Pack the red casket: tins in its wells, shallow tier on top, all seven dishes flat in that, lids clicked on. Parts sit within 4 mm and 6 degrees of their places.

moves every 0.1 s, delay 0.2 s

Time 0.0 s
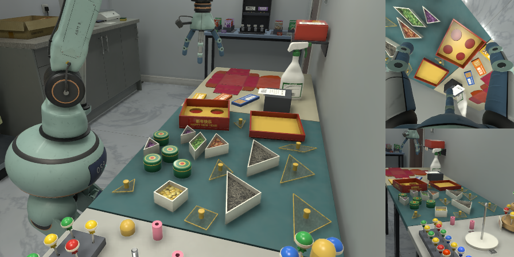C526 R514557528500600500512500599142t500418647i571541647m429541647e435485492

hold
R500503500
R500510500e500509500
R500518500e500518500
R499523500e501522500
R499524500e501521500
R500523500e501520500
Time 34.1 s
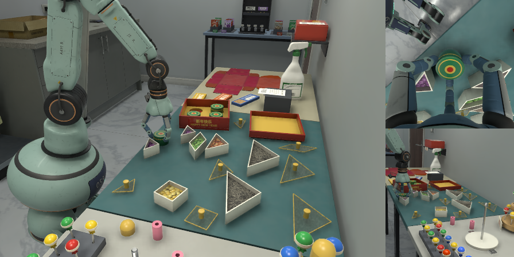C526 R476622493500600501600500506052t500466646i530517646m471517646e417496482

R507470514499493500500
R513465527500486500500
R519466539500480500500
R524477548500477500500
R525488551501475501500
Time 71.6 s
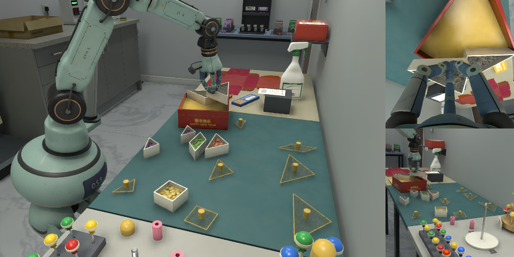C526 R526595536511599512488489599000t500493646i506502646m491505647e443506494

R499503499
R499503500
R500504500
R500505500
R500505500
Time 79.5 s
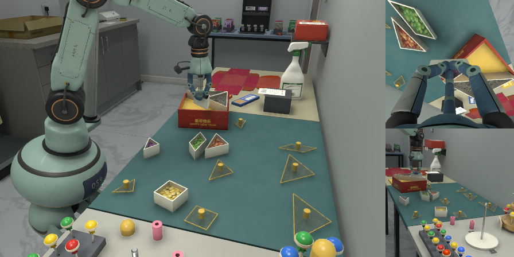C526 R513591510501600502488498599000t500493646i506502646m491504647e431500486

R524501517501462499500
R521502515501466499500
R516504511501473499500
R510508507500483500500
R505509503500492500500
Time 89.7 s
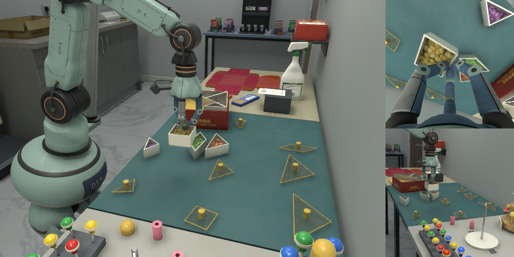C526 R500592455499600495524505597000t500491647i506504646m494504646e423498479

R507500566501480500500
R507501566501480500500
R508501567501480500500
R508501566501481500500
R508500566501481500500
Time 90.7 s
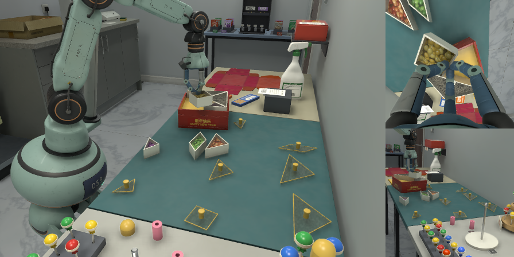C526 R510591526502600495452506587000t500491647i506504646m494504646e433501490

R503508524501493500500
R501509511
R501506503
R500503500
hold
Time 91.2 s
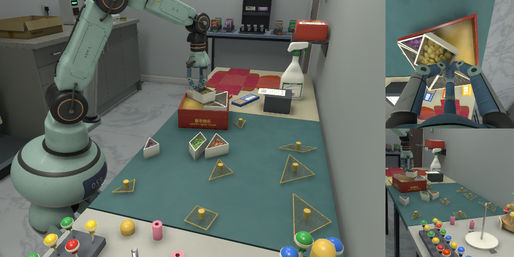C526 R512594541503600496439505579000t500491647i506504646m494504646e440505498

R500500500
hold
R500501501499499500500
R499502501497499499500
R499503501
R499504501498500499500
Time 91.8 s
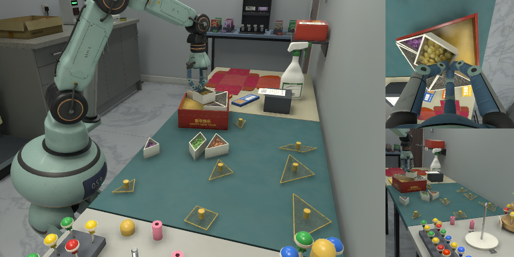C526 R512595541503600495439506579000t500491647i506504646m494504646e441505498

R500505500
R500505500
R500505500
R500505500
R500505500
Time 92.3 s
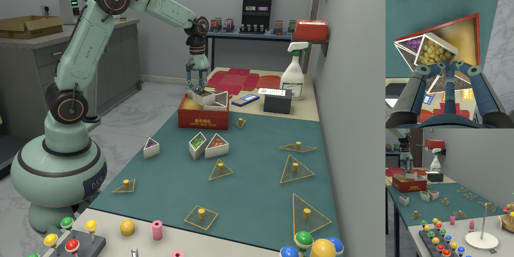C526 R512597541504600492439508579000t500491647i506504646m494504646e441506499

R500505500
R500505500
R500505500
R500505500
R500505500
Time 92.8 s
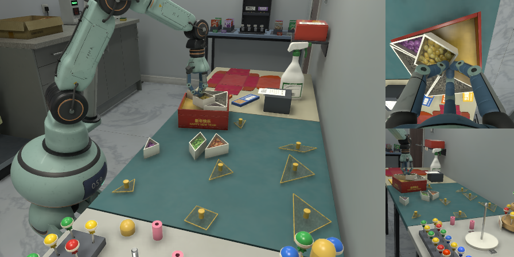C526 R512600541504600492439508579000t500491647i506504646m494504646e442506500

R500505500
R500505500
R500505500
R501505500
R501504500
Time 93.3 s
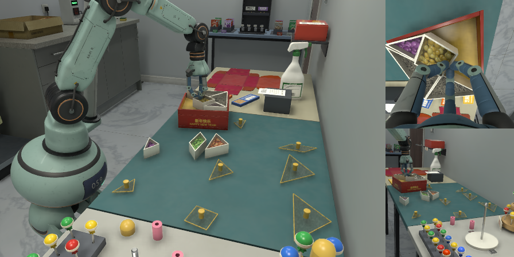C526 R512603541504600492439508579000t500491647i506504646m494504646e443507500

R501504500
R500505500
R500505500
R500503500
hold
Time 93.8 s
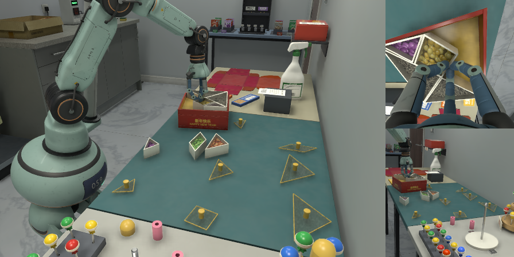C526 R512606541504600492439508579000t500491647i506504646m494504646e444507501

hold
Rt500512493i487491491m512492491
R500500500t500505497i495496496m505496496
R500499500t500497499i504501500m496502500
R500498500t500494500i507503501m493503501
Rt500495500m493503501
Ri505502501
hold
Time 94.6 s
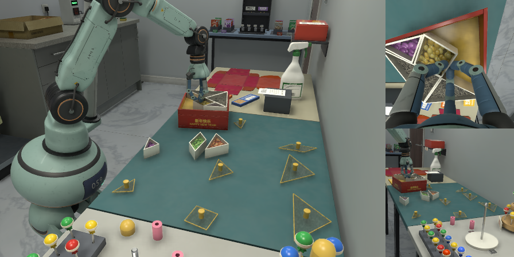C526 R512606541504600492439508579006t500487646i509505646m491506646e444507501

hold
R500496500t500495500i505503500m495503500
R500490500t500492500i507505500m493504500
R499483498500501500500
R497480495500502500500m496502500
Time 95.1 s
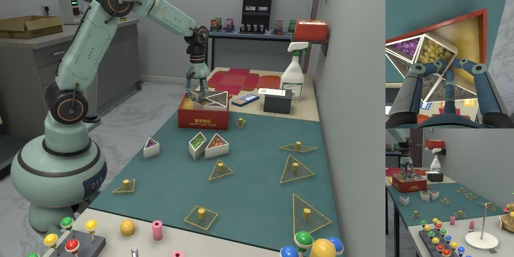C526 R512605541504600492439509579017t500483647i514508647m486508647e444507501

R491486487501507500500i502501500
R485494477502513500500
R477498465502519499500
R470500456502523499500
R467500452502525499500
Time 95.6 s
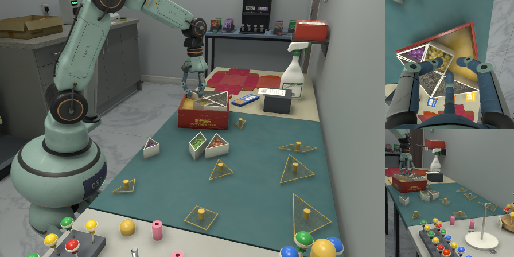C526 R508598536504600494448507585031t500476647i520512647m480512647e437503496

R467500451502526499500
R467500450503527499500
R466500450503527500500
R466501450502527500500
R467504451502526500500
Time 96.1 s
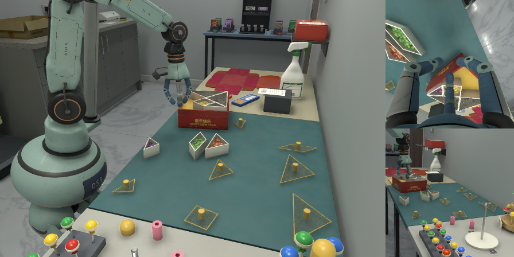C526 R491598511504600497492503600032t500476647i521512647m479512647e416496481

R466514451502527501500
R468523453501526501500
R473530459501522501500
R477532466501518501500
R486523479500511501500
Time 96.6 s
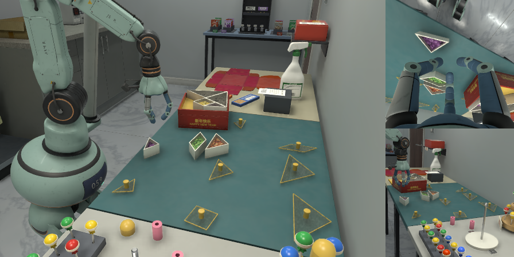C526 R472603484504600500541498591032t500476647i521512647m479512647e395494480

R493513490500505500500
R497506496499502500500
hold
hold
hold
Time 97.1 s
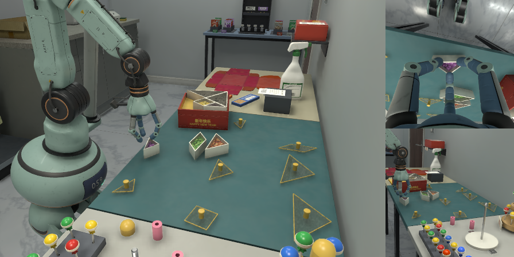C526 R464614474504600501558497581032t500476647i521512647m479512647e397494484

R501502500t500505500i495497500m504498500
R501506500
R500510500t500505500i495497500m504498500
R500512499t500505500i495497500m504497500
R500511500t500505500i495497500m504497500
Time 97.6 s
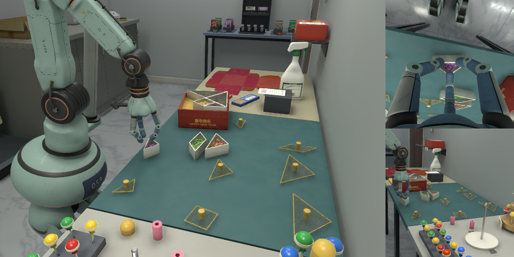C526 R465615474504600500558498581025t500480647i518510647m482510647e398494484

R500508500t500505500i495497500m504497500
R500505500t500505500i495497499m505498500
Rt500505500i495497499m505498500
R500501500t500505500i495497500m505498500
R500501500t500505500i496497500m505497500
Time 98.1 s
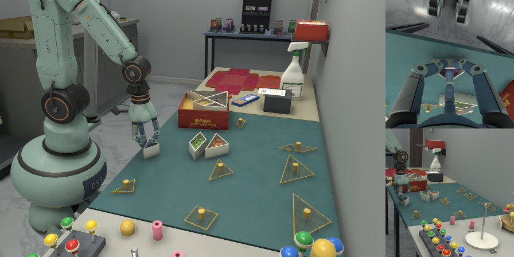C526 R465620474503600500558498581010t500487647i511506647m487507647e403494483

Rt500505500i500500499m501499500
R500501500t500503498i496498497m505497497
Rt500507495i489494493m511493492
Rt500511493i484491490m517490489
Rt500512493i484491490m517490489
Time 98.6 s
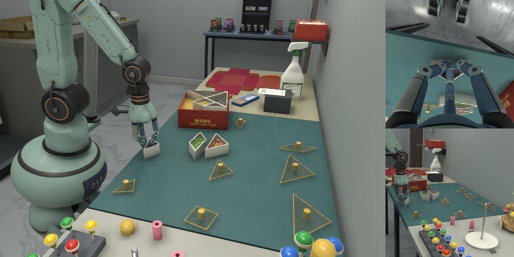C526 R465620474504600500558498581003t500492647i508504646m490506648e403494483

R500496500
R501491502
R504480508i485492490
R509468516
R517460529
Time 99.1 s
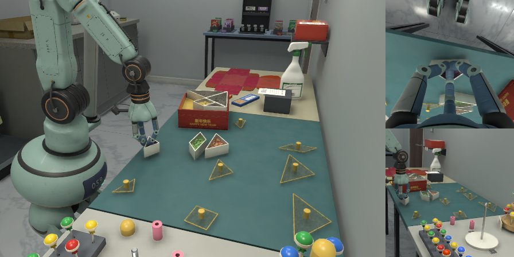C526 R465619474504600500558498581000t500493646i506503646m491505647e402494483

R525457543501501500500
R530459552
R532464557
R533476559
R533488560501501500500
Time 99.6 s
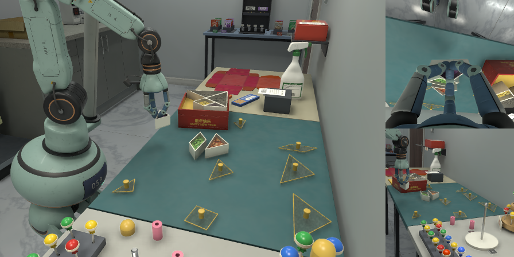C526 R475598492504600500559498581000t500493646i506503646m491505647e397494478

R533496560
R533500560501501500500
R533501559501501500500
R532502557
R527504549
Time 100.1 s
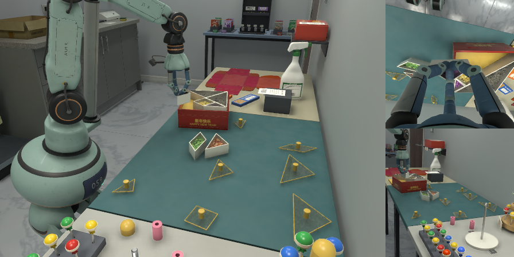C526 R493591524503600500560498580000t500493646i506503646m491505647e420497484

R520506538
R512508523
R506509511501501500500
R503506503
R501503500
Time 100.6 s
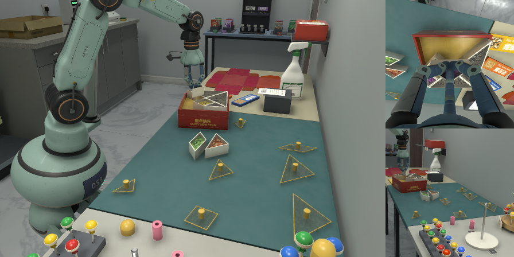C526 R506593546503600500560498580000t500493646i506503646m491505647e437503497

R500501500
hold
R500500500501500499500
R499501500502499497500
R499502500502499496500
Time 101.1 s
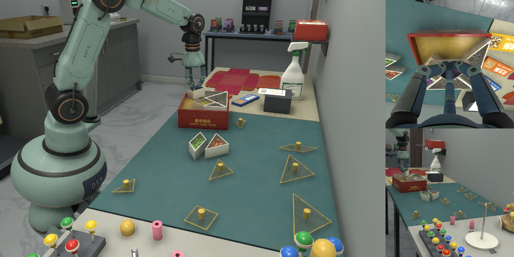C526 R507595547503600501561498579000t500493646i506503646m491505647e438504498

R499504500502500497500
R499505500502500498500
R500505500
R500505500
R500505500
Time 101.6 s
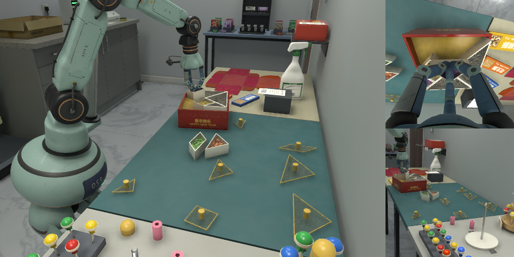C526 R507596547508600504560492579000t500493646i506503646m491505647e436503496

R500505500
R500505500
R500505500
R500505500
R500505500
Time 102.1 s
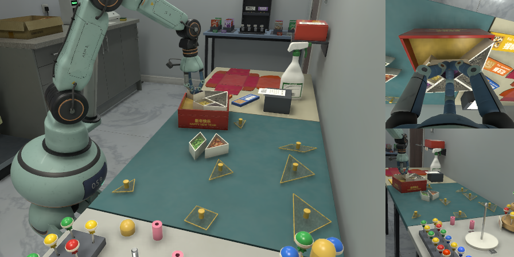C526 R507599547508600504560492579000t500493646i506503646m491505647e437503497

R500505500
R500505500
R500505500
R500505500
R500505500
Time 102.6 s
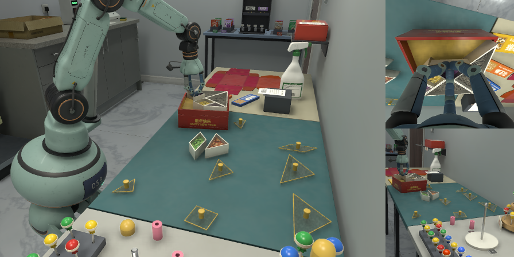C526 R507602547508600504560492579000t500493646i506503646m491505647e437504497

R501505499
R501505499
R501505499
R500505500
R500505500
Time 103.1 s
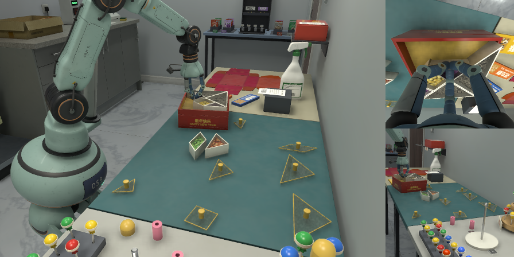C526 R507605547508600504560492579000t500493646i506503646m491505647e438504498

R500503500
R500500500
hold
hold
hold
hold
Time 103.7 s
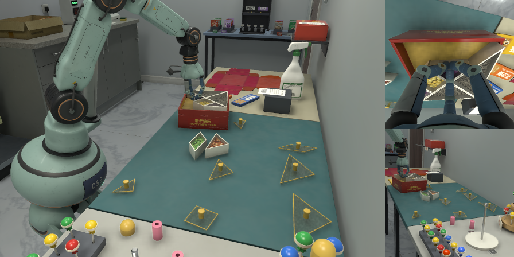C526 R507606547508600504560492579000t500493646i506503646m491505647e439504498

hold
Rt500511494m516491490
R500500500t500505497i493496496m508495496
R500499500t500499500i501500500m499500500
R500498500t500498500i502501500m498501500
Rt500496500i503502500m497502500
R500499500t500495500i505504500m496503499
Rt500495500
Ri504503501m499501500
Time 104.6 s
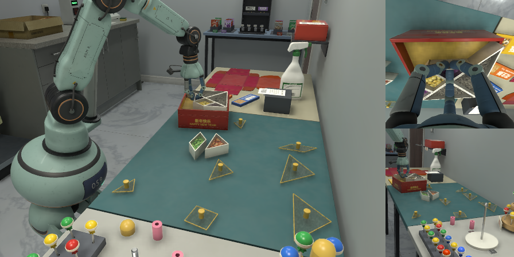C526 R507605547508600504560492579007t500489646i509504646m488507647e439504498

hold
R500499500t500493500i506504500m495502500
R500496500t500491500i508505500m493504500
R500491499
R500484498500499500500m496502500
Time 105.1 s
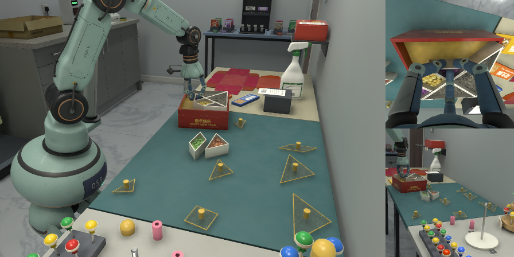C526 R507605547508600504560492579020t500482646i515509646m484509646e439504498

R500481495499496500500
R500486485498489500500
R500494473497480500500
R499498459497469500500
R498500449496461500500
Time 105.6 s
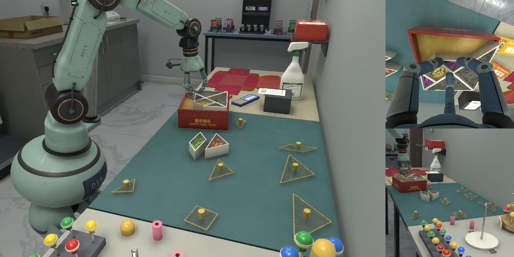C526 R507598542508600504550493586032t500476646i521512646m479512646e436503495

R498500443495457500500
R499500442494456500500
R499502442495455501500
R498505442495455501500
R498514442495456501500
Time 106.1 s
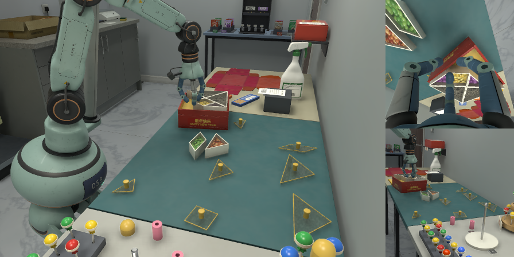C526 R506597514506600502478500598032t500476646i521512646m479512646e428499486

R498523445495458501500
R499531452496463501500
R499532463496471501500
R499524477497482501500
R500514489498491500500
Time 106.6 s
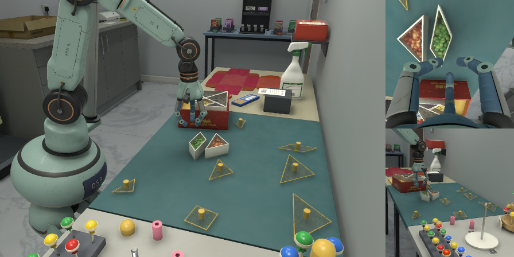C526 R504608485504600499417504556032t500476646i521512646m479512646e427499482

R500506497499497500500
hold
hold
R500500500
Rt500504500i496498500m504498500
R500503500
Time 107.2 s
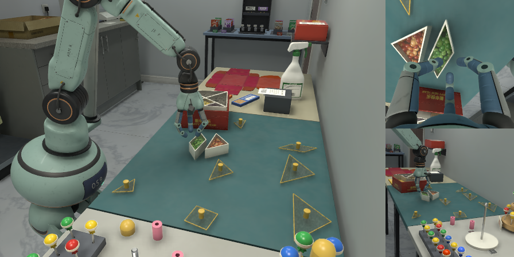C526 R504614481503600498411504545032t500476646i521512646m479512646e430500481

R501506500t500504500i496498500m504498500
R501510500t500504500i496497500m504497500
R500513500t500504500i496497500m504497500
R500512500t500504500i496497500m504497500
R500509500t500504500i495498500m505498500
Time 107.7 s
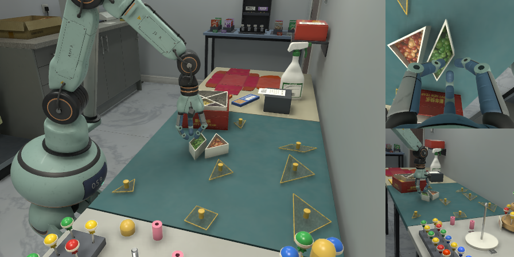C526 R504617481503600497411504545020t500482646i516509647m484509647e432501481

R499505500t500504501i495498500m505498500
R500503500t500504501i495498500m505498500
Rt500505500i495497500m505497500
R500501500t500506500i495497500m505497500
Rt500501499i499499499m505497499
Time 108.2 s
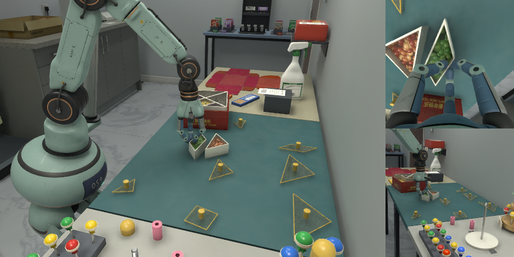C526 R504621481504600497411504545006t500488647i509506647m491506647e435502481

Rt500504498i496497497m504497497
Rt500509495i490493493m510493493
Rt500514492i484490489m515490489
Rt500514492i484490489m515490489
R500497500
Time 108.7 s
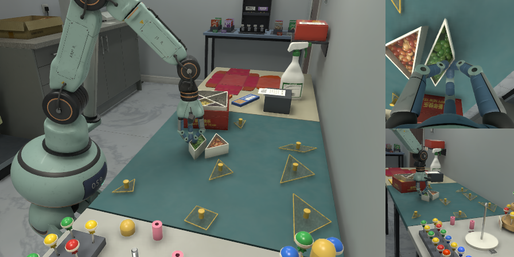C526 R504621481504600497411504545001t500490647i507505646m494504646e435502481

R500491501
R499479506
R498468512500498500500
R497459526500496500500
R496456540500495500500
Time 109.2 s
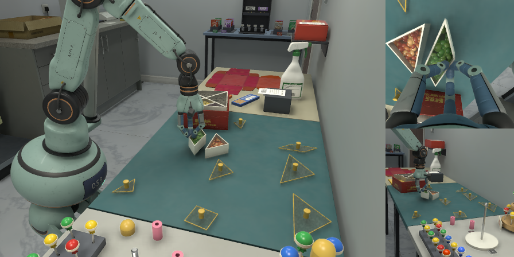C526 R504614482504600497411504545000t500491646i506504646m494504646e432501481

R494458551500493500500
R493465557501492500500
R492476560501492500500
R492488561501492501500
R493496561501492501500
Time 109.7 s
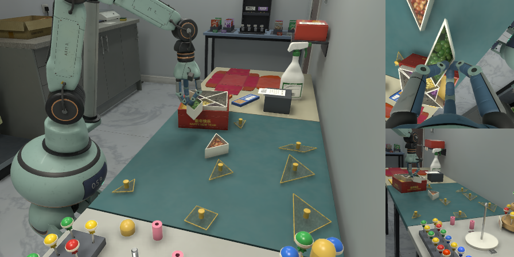C526 R501593507505600498406505534000t500491646i506504646m494504646e422497483

R493500561501492501500
R492500561501492500500
R493501559501492500500
R494503550501493500500
R495506538501495500500
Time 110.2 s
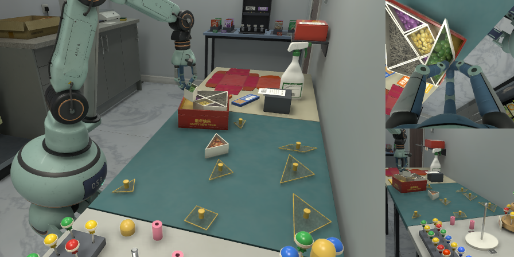C526 R497591540504600498402505520000t500491646i506504646m494504646e428499490

R497508523501497500500
R499509511
R500506503
hold
hold
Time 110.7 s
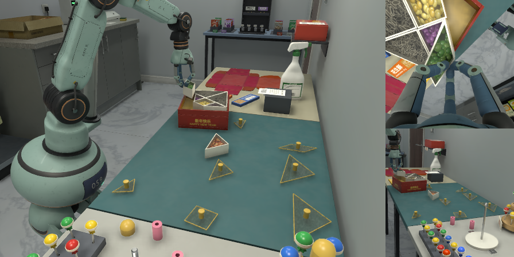C526 R496594555504600499401504513000t500491646i506504646m494504646e434502499

R500500500
hold
R500501500
R500502500499499498500
R500503500
R500504500
R500505500
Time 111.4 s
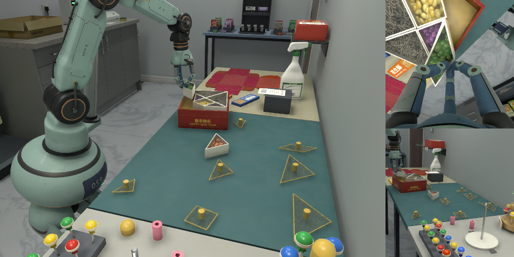C526 R496595555505600499401505513000t500491646i506504646m494504646e434502499

R500505500
R500505500
R500505500
R500505500
R500505500
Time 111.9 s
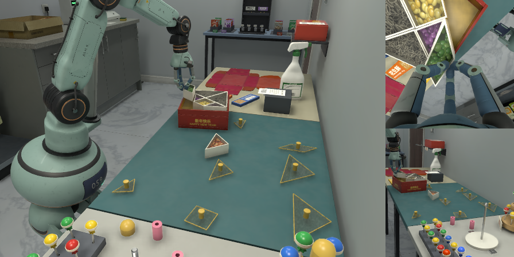C526 R496598555506600498401506512000t500491646i506504646m494504646e434502499

R500505500
R500505500
R500505500
R500505500
R500505500
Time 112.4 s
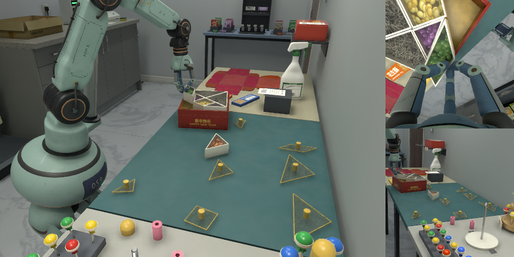C526 R496601555506600498401506512000t500491646i506504646m494504646e435503500

R500505500
R500505500
R500505500
R500505500
R500505500
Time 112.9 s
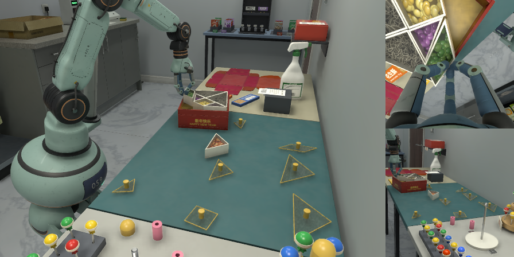C526 R496603555506600498401506513000t500491646i506504646m494504646e436503501

R500505500
R500505500
hold
hold
R500500500
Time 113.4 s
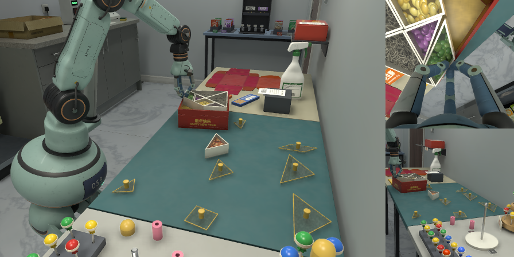C526 R496606555506600498401506513000t500491646i506504646m495504646e437504501

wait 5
Rt500507496i492495495m508495495
R500499500t500499500i499500500m501500500
R500498500t500498500i502501500m498501500
R500498500t500497500i504502500m497502500
Rt500496500i505502500m495503500
Rt500496499i505502500m495502500
Rt500498500
Rm497501500
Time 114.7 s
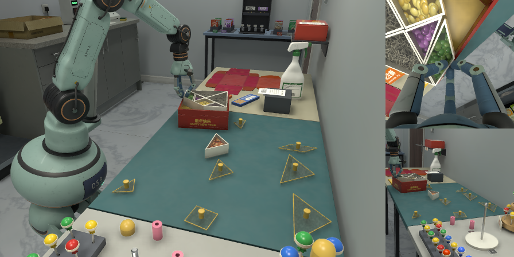C526 R496606555506600498401506513008t500486647i510506646m491506646e436504501

R500499500t500495500i506503500m493503500
R500496500t500492500i508504500m492504500
R500491500
R501484498
R503480495500501500500
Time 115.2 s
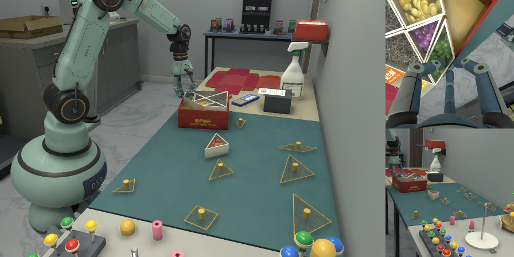C526 R496605555506600498401506513023t500480646i516509646m483510646e436504501

R507486486500503500500m499501500
R513494475500505501500
R521499461500508502500
R526500452500510502500
R528500447500510502500
